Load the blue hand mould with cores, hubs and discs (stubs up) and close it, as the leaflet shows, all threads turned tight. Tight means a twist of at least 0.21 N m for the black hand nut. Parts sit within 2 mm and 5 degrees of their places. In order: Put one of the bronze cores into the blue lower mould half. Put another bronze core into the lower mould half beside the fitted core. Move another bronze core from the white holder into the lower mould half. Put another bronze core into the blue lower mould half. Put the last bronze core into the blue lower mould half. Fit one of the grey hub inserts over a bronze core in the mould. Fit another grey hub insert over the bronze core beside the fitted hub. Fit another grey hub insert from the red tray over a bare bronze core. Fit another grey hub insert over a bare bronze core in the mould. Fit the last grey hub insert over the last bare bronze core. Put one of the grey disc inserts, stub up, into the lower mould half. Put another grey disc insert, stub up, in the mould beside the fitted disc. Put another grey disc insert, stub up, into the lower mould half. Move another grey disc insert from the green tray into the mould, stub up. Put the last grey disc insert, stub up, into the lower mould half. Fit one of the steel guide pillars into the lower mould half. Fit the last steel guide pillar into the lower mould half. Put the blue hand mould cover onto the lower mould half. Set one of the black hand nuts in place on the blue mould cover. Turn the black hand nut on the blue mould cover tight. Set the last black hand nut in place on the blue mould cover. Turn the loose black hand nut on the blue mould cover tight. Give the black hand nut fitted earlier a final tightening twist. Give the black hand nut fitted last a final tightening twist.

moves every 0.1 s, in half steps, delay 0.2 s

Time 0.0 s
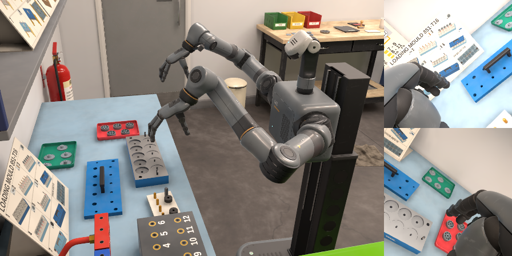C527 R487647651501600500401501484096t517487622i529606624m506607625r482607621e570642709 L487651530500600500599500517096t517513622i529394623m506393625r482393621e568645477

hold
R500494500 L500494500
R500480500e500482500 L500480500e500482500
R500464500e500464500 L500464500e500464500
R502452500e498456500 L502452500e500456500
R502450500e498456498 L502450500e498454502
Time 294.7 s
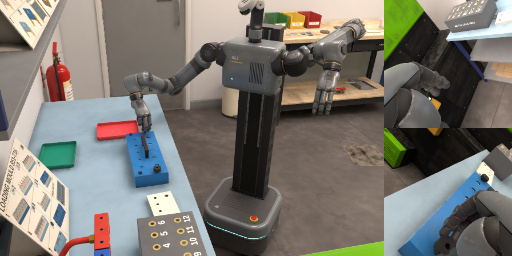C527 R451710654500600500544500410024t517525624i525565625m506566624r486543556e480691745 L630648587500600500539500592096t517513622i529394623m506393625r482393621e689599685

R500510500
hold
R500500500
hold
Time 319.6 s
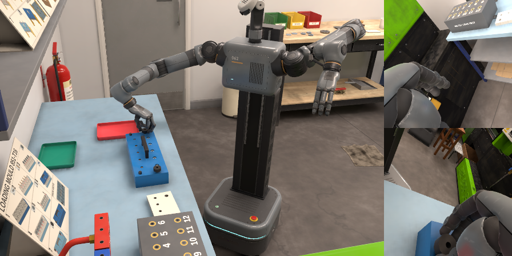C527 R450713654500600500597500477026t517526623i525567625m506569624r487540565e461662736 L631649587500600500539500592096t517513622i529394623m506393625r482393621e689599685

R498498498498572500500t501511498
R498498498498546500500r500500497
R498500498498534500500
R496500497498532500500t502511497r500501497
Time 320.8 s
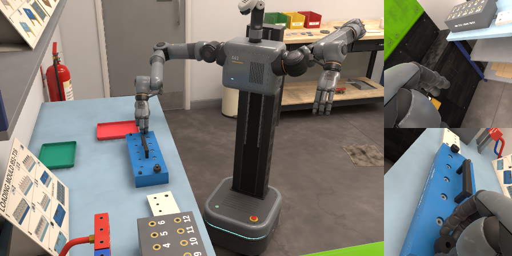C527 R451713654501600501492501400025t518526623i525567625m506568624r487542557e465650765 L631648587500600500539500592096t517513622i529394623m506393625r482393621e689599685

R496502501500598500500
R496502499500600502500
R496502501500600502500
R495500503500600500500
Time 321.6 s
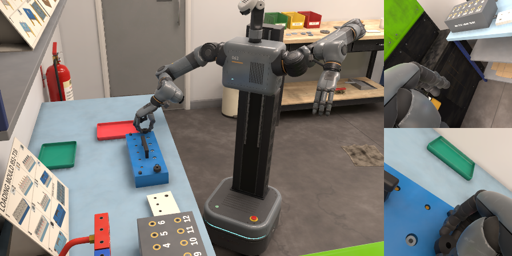C527 R450713653500600499400500491025t517526623i525566625m506568624r486543556e469678746 L631649587500600500539500592096t517513622i529394623m506393625r482393621e689599685

hold
R500500502500500500500
hold
hold
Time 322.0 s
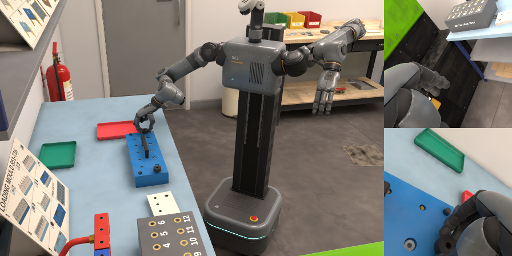C527 R450713653500600499400500498025t517526623i525566625m506568624r486543556e470679744 L631649587500600500539500592096t517513622i529394623m506393625r482393621e689599685

hold
R500500502500500500500
hold
hold
hold
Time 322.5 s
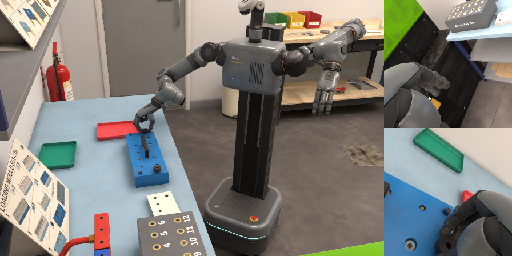C527 R450713653500600499400500499025t516526623i525566625m506568624r486543556e470679743 L630649587500600500539500592096t517513622i529394623m506393625r482393621e689599685

R499500504502496498500t502510498i499493498
R497500506502490498500t501504499i500497499m500499499
R497500506500486500500t500499500i500501500m500501500
R499500506500478500500
R499502504502448500500t499499500i500502500m500503500
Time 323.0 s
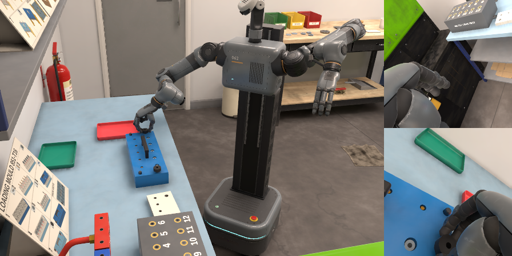C527 R450713653500600499400500496025t517526623i525566625m506568624r486543556e470679744 L631649587500600500539500592096t517513622i529394623m506393625r482393621e689599685

R500502502502414500500t499499500i500502500m500503500
R500500502500400498500t499499500i500502500m500501500
R502498502500398500500t500499500m500499500e492424574
R502498500500396500500
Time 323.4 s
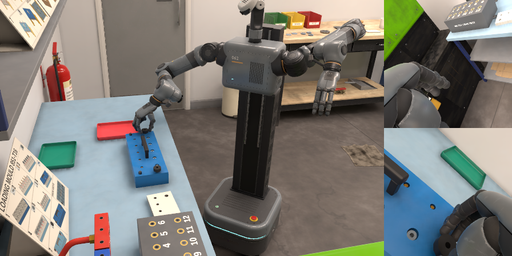C527 R450713653500600500408500460030t517523624i525569625m506571624r486543556e468673754 L631649587500600500539500592096t517513622i529394623m506393625r482393621e689599685

R502498498500398500500r500500501
R502496500498406500500
R500496500498414500500
R498494500498418500500
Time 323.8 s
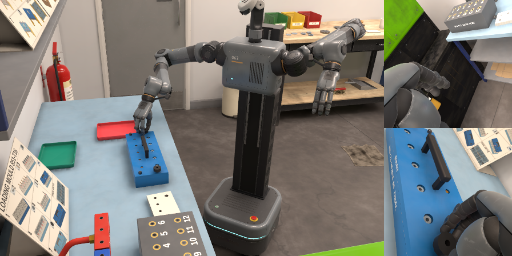C527 R450713654500600501461501408031t516522623i526570625m506570624r486543556e466656766 L630648587500600500539500592096t517513622i529394623m506393625r482393621e689599685

R498496500498418500500e489510470
R500498500498414500500
R500498500500408498500
R500496500500402500500
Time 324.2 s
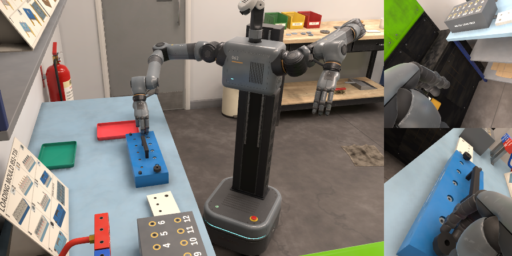C527 R450713654499600501524501403032t516522623i526571626m506570624r486543557e463650762 L631649587500600500539500592096t517513622i529394623m506393625r482393621e689599685

R500498500500400500500t500501500
R500498500502400500500
R500498500502400500500i500501500
R498498500502410502500r500499501
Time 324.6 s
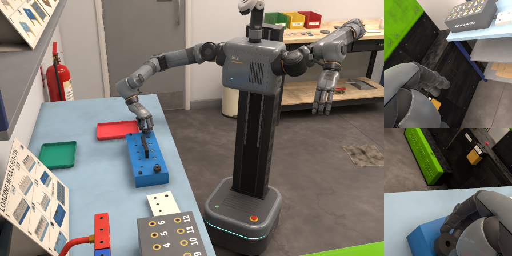C527 R450713654500600499583499444031t516522623i526570625m506570624r486543557e461660746 L630648587500600500539500592096t517513622i529394623m506393625r482393621e689599685

R498500500502448502500m500501501r500499504
R500500502502484502500t500499500i500501499r500498506
Ri500500499r500499506
Rr500499505
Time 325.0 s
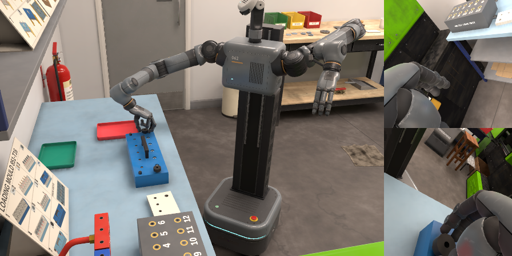C527 R450713653501600499600499501031t517523623i526571625m506570624r487542559e461662729 L631649587500600500539500592096t517513622i529394623m506393625r482393621e689599685

R498500500
Rt500501500r500500503
R500500498500502500500t500505500i500496500m500495500
R500500500500504500500r500500501
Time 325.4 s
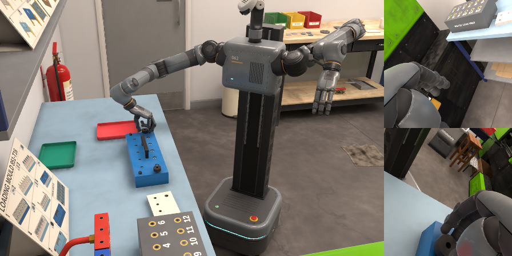C527 R450713654500600500600500502032t516522623i526571624m506571625r487540565e461662729 L630648587500600500539500592096t517513622i529394623m506393625r482393621e689599685

R500500502500506500500t500505500i500496500m500495500
R498500502500506500500t501501500i500499500m500499500
R498500500500510500500t501506498i500498499m500497498r500500498
R498500500500516500500t502511497i500495498m500494497r500500497
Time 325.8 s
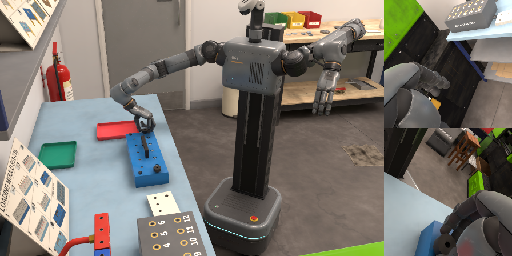C527 R450713654500600500600500500027t516525624i525569625m506568625r487540567e461662729 L631648587500600500539500592096t517513622i529394623m506393625r482393621e689599685

R500500500500540500500t501513497i500494499m500493497
R500500500500572500500m500493498r500500497e497488569
R500500500498592500500r500500497
R500500500498598500500t501511497r500500497
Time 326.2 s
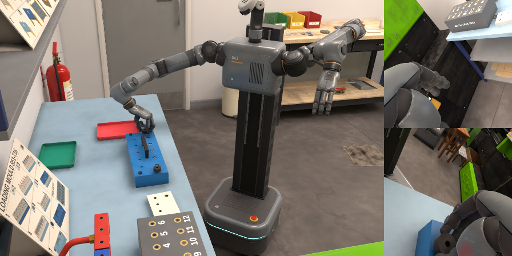C527 R450713654500600500598500483025t517527623i525568624m506568624r487540564e461662734 L630649587500600500539500592096t517513622i529394623m506393625r482393621e689599685

R500500500498600500500r500500497
R498500500498600500500
R498500498498592500500r500501497
R498500498498584500500
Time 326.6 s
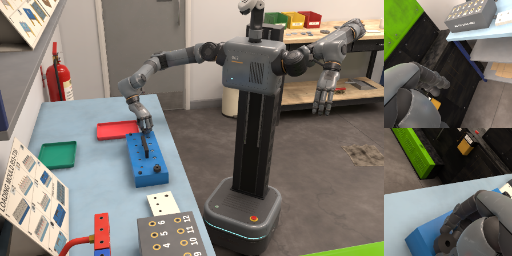C527 R450713654500600501562501421024t516527623i525569625m506568624r487540561e462656753 L631648587500600500539500592096t517513622i529394623m506393625r482393621e689599685

R498502498498580500500e509478530
R500502498498580500500i500494498r500501498
R500500498498582500500
R500502498500588500500
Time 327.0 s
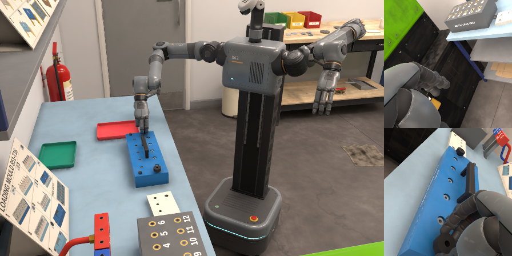C527 R450713654500600501500501400024t516527623i525568625m506567624r487541558e464648764 L631648587500600500539500592096t517513622i529394623m506393625r482393621e689599685

R498502498500596500500
R498500498500600500500
R496500497500600500500
R496502497500600500500
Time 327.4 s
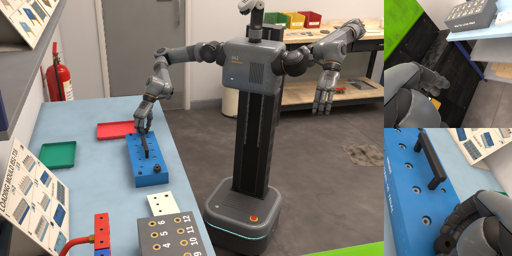C527 R450713654501600500438501422024t516527623i525568624m506567624r487542556e466659764 L631648587500600500539500592096t517513622i529394623m506393625r482393621e689599685

R496500499500598500500
R498500500502570500500
R498500500502530500500t503513497i500496499r500501500
hold
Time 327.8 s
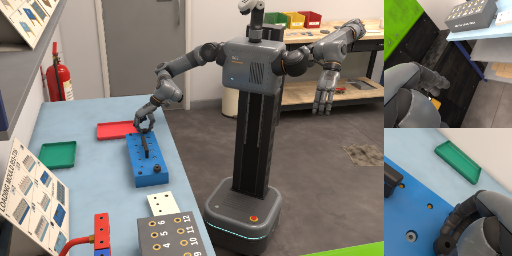C527 R450713653501600499401501485024t515526623i525567624m506566624r487542556e468675748 L631648587500600500539500592096t517513622i529394623m506393625r482393621e689599685

R498500500502500500500
hold
Rt503512498m500496499
R498500500t501505499i500498500m500498500
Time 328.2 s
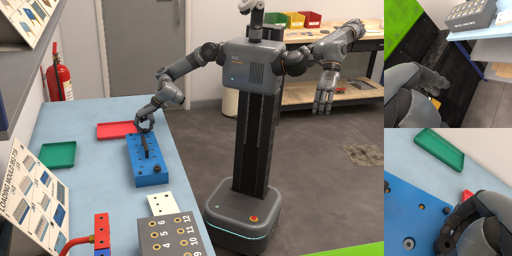C527 R450713653500600499400500498024t516526623i525567624m506566624r486543556e469678744 L631648587500600500539500592096t517513622i529394623m506393625r482393621e689599685

R498500500502496500500t500499500i500501500m500501500
R498500500502490500500i500501500
R498500500500484498500t500499500i500502500m500502500
R498502500500458498500t500499500i500502500m500502500
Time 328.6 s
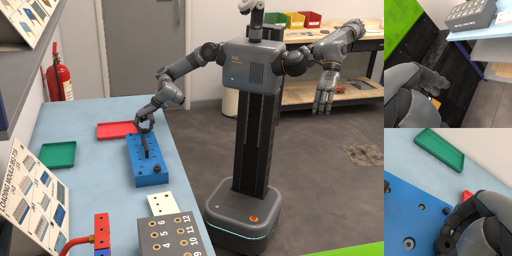C527 R450713653500600500400500497026t516525623i525568624m506567625r486543556e469677744 L631648587500600500539500592096t517513622i529394623m506393625r482393621e689599685

R500502502500424500500i500501500e489448571
R501500504500404500500i500499500
R502500502500400500500i500499500
R500500500500400500500
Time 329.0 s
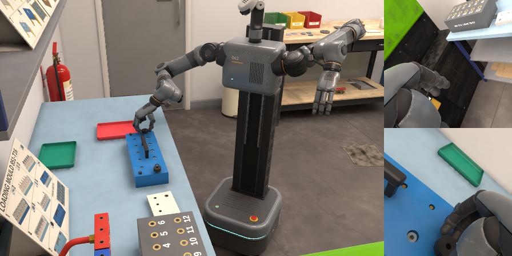C527 R450713653501600500407500464031t516522623i526570624m506569624r486543556e467671753 L631649587500600500539500592096t517513622i529394623m506393625r482393621e689599685

R500500500500400500500m500501500r500499501
R500498500500404500500
R498498500500414500500
R496498501498420500500
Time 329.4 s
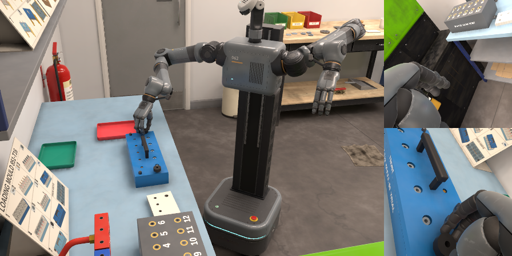C527 R450713654500600501457501410030t516523623i526569624m506569624r486543557e466655765 L630648587500600500539500592096t517513622i529394623m506393625r482393621e689599685

R496498501500420498500
R498498500500420498500
R502500500500414498500
R502500500500406500500
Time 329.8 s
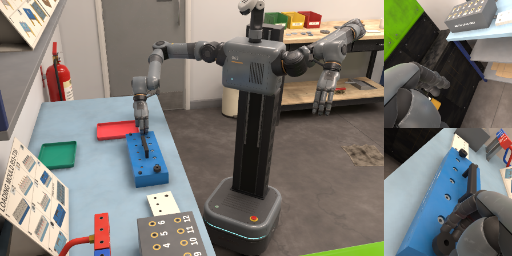C527 R450713654500600501519501402031t516523623i526570624m506570624r487542557e463647762 L631648587500600500539500592096t517513622i529394623m506393625r482393621e689599685

R500498500500400500500
R500498500502400500500i500498499
R500500500502400500500
R498500500502400500500
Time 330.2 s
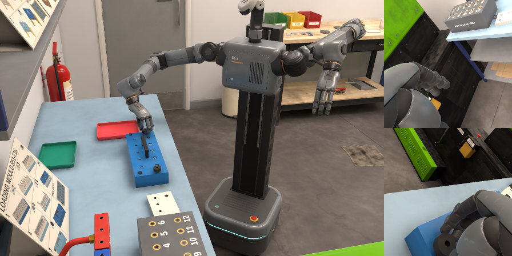C527 R450713654500600499578499437031t516523623i526570624m506570624r487542557e461658748 L630648587500600500539500592096t517513622i529394623m506393625r482393621e689599685

R498500500502430500500
R498500500502472502500
hold
hold
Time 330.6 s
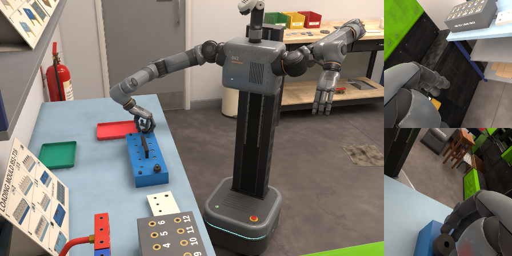C527 R450713653502600499600498500030t516523623i526569624m506570624r487542557e461661729 L631649587500600500539500592096t517513622i529394623m506393625r482393621e689599685

hold
R500500500
Rt501504500i500503501m500496500r500498509
R500500502500502500500t501505500m500495500
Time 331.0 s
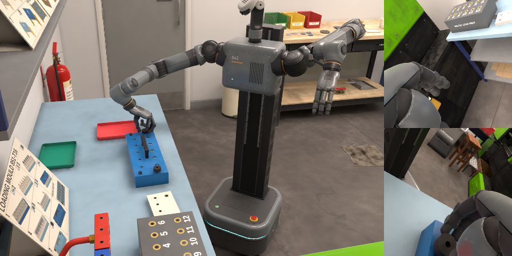C527 R450713654500600500600500502030t516523623i526569624m506570624r487542557e461661728 L631648587500600500539500592096t517513622i529394623m506393625r482393621e689599685

R500500502500506500500m500495500
R500500502500506500500t501500500m500499499
R500500502500508500500t501505499i500497500m500497499
R500500502500514500500t501510498i500495499m500495498r500500497
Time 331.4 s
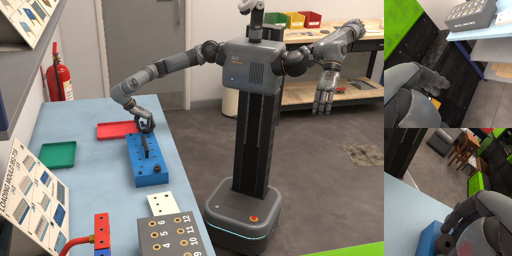C527 R450713654500600500600500500028t516526623i526572625m506568625r487540566e461661729 L631648587500600500539500592096t517513622i529394623m506393625r482393621e689599685

R498500502500528500500t501513497i500494499m500493498
R500500502500558500500t501509498i500497499m500495498r500500497e496488554
R500500500500586500500m500493498r500500497
R500498500498598500500t501509498i500496499r500500497
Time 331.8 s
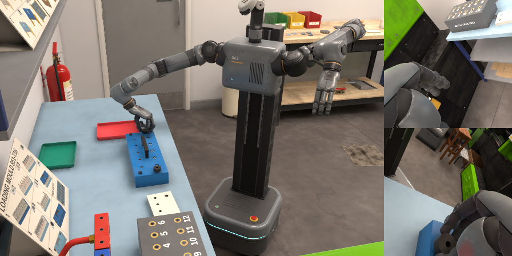C527 R450713654500600500599500487025t516528623i526569624m506568625r487540564e461661733 L630649587500600500539500592096t517513622i529394623m506393625r482393621e689599685

R500498500498600500500t501510498m500492498
R500500500498600500500t501511497i500495499r500500497
R498500500498596500500
R498500500498586500500m500492497r500501497
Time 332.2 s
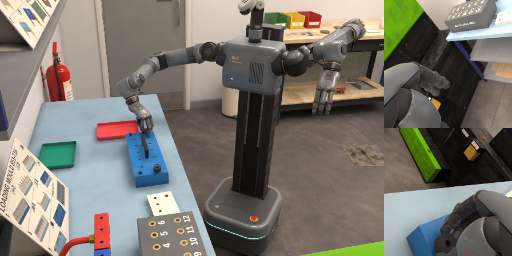C527 R450713654500600501567500426024t516528623i526569624m506568625r487540561e461656752 L630648587500600500539500592096t517513622i529394623m506393625r482393621e689599685

R498500500498578500500
R500500498500576500500e509490526
R500500498500578500500r500501499
R500500498498582502500
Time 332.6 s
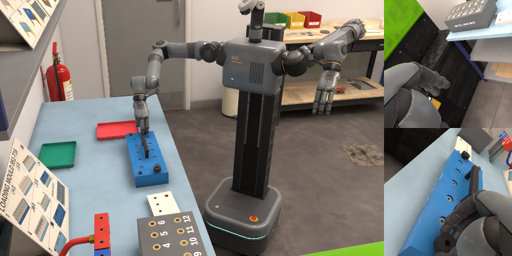C527 R450713654501600501507501400024t517528623i526569624m506567625r487541558e463645763 L631648587500600500539500592096t517513622i529394623m506393625r482393621e689599685

R498500498498588502500
R498500500498596500500
R496500499500600500500
R496500499500600502500
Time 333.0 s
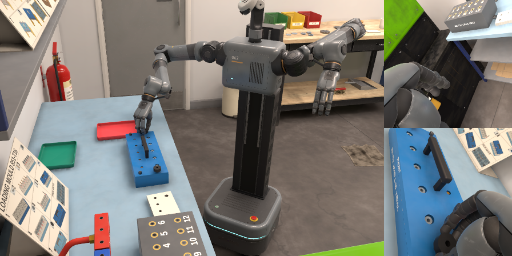C527 R450713654501600501447501415024t517528623i526569624m506567624r487542557e465655765 L631648587500600500539500592096t517513622i529394623m506393625r482393621e689598685

R496500499500598502500
R496500499500590500500
R498500502502554500500
R498500502
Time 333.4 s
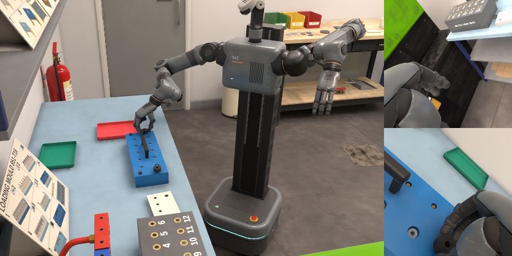C527 R450713653501600499403501474024t517527623i525568624m506567624r487542557e467672751 L631648587500600500539500592096t517513622i529394623m506393625r482393621e689598685

hold
hold
R498500502500498500500t500509498i500498500m500496499r500501500
R498500502500494500500t500503500i500499500m500499500r500501500
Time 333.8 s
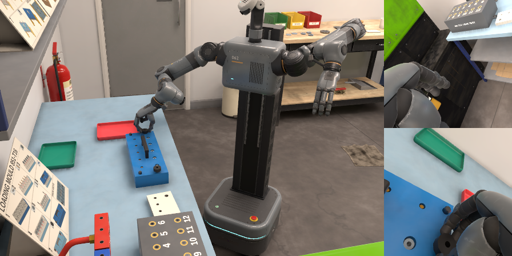C527 R451713653500600500400500498024t516527623i525568624m506567624r487542557e468677744 L631649587500600500539500592096t517513622i529394623m506393625r482393621e689598685

R498500502500488500500t500499500i500501500m500501500r500499500e493486515
R498500502502478500500t500499500i500501500m500501500r500499500
R498500502502448500500t500498500i500502500m500502500
R498502502500416498500
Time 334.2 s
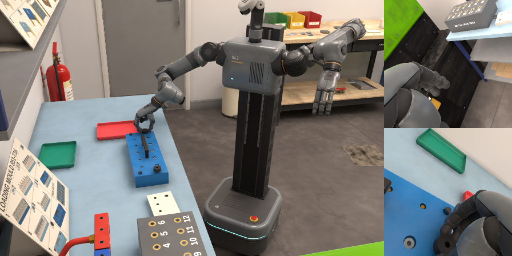C527 R450713653500600500400500494026t517525623i525568624m506567625r486543557e468675746 L631649587500600500539500592096t517513622i529394623m506393625r482393621e689598685

R499500504500402498500i500500499
R502498502500398500500i500499500e493418568
R502498500498398500500
R500498498498400500500i500498500
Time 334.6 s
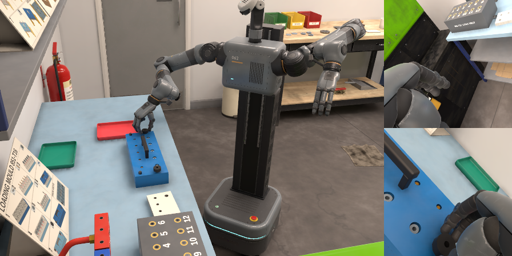C527 R450713654501600501418501443030t517523624i526570624m506569625r487542557e466665759 L630648587500600500539500592096t517513622i529394623m506393625r482393621e689599685

R500498498498410500500
R498498500498420500500
R496498501500424498500i500498500
R496498501500424500500i500497500
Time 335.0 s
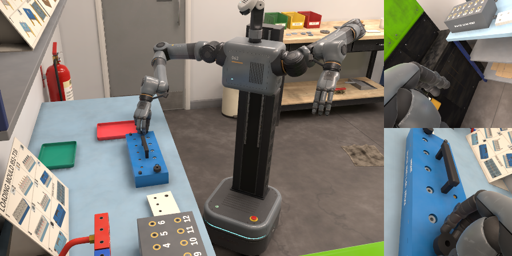C527 R450713654500600501477501403030t517523624i526569624m506569625r487542557e464647765 L630648587500600500539500592096t517513622i529394623m506393625r482393621e689599685

R500498500500424500500
R502498500500416498500i500496499
R500498502500406498500
R500498502500402500500
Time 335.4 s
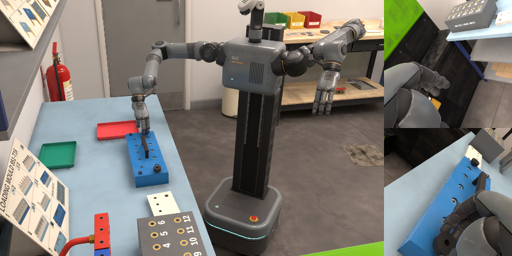C527 R450713654499600501534501406030t517523624i526570625m506569625r487542557e462647759 L631648587500600500539500592096t517513622i529394623m506393625r482393621e689599685

R498500500500400500500
R498500502502400500500i500496499e494516401
R498500502502400500500
R498498502502430500500e500498433
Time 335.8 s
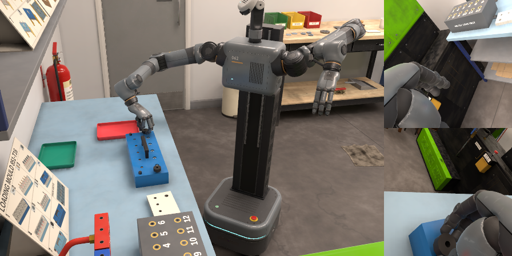C527 R450713654500600499588499453029t517523624i526569624m506569625r487542557e460659743 L631648587500600500539500592096t517513622i529394623m506393625r482393621e689599685

R498498500502472502500
hold
hold
R498502502500504500500t500501500i500501500m500498500r500499505
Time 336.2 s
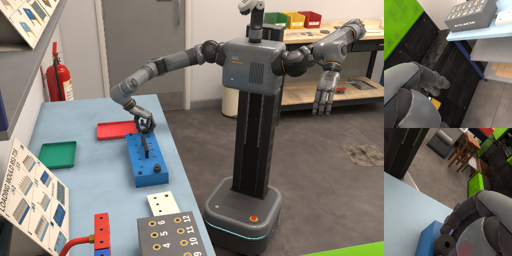C527 R450713654501600500600499502029t517523624i525568624m506569625r487542557e460659729 L631649587500600500539500592096t517513622i529394623m506393625r482393621e689599685

R498502502500506500500t500505500i500503501m500499500r500499510
R500502502500506500500r500499509
R500502502500506500500t500505500
R500500502500512500500t500502500i500499500m500498499
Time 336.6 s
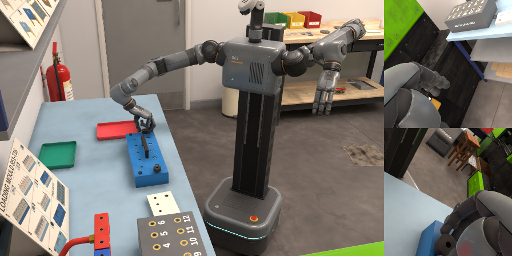C527 R450713654500600500600500500028t517525624i526569624m506569625r487540561e460659730 L631648587500600500539500592096t517513622i529394623m506393625r482393621e689599685

R500500500500524500500t501506498i500497499m500495498r500500499
R500502500500552500500t502511497i500494499m500492498r500500497
R500502500500582500500t502512497m500492498
R500500502498596500500t501510497m500494498r500500497e501468592
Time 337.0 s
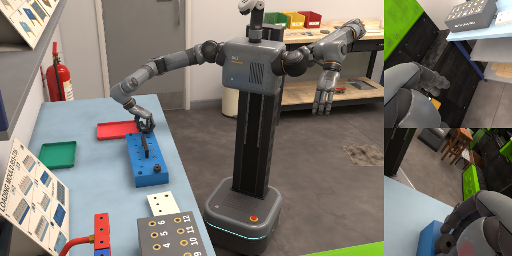C527 R450713654500600500599500489026t516527624i526570624m506570625r487540566e460658733 L630649587500600500539500592096t517513622i529394623m506393625r482393621e689599685

R500500502498598500500t501511497m500493498r500500497
R500500500498600500500i500495499
R498500500498598500500r500500497
R498500500498586500500
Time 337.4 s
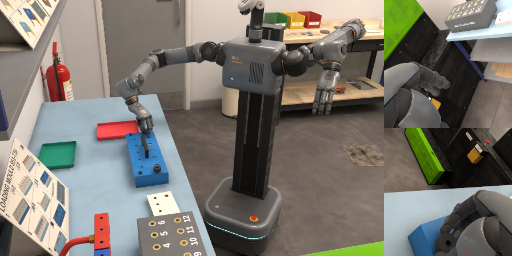C527 R450713654500600501570500429024t517528623i526569625m506569625r487540562e460652751 L631648587500600500539500592096t517513622i529394623m506393625r482393621e689599685

R498500500500574500500r500501497
R498500500500568500500e507470518
R498502498498568502500
R498502498498570502500r500501498
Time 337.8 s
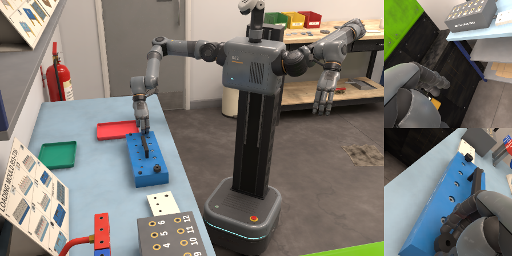C527 R450713654501600501512501401024t518528623i526569625m506569625r487541559e462639761 L631648587500600500539500592096t517513622i529394623m506393625r482393621e689599685

R498500500498576500500
R498502500500586500500
R496502499500596500500
R496502499500600500500
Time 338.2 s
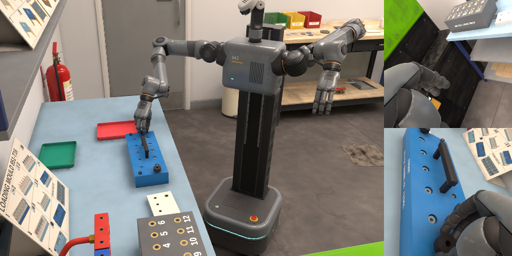C527 R451713654501600500459501409024t518528623i526569624m506568625r487542557e464643764 L631648587500600500539500592096t517513622i529394623m506393625r482393621e689599685

R496502499500600500500
R494502501500600500500t499511497r500501500
R496500501502584502500
R498500502502544502500
